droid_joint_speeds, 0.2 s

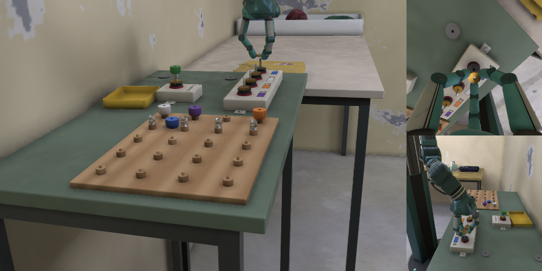R joints 44 33 57 38 -76 108, 492 -301 83, 0 0 -100, -91 -41 0, 22, tips 0 -19 152, 17 10 153, -17 10 152. Torso joints 828. Base. Camera -68 785 292, 54 -77 -34, -83 -56 -4

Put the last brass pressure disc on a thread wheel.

[-0.01, 0.01, -0.05, 0.00, 0.04, -0.02, 0.95, 0.000, 0.000, 0.000, 0.000, 0.000, 0.000, 0.000, 0.000, 0.000, 0.000, 0.000, 0.000, 0.00]
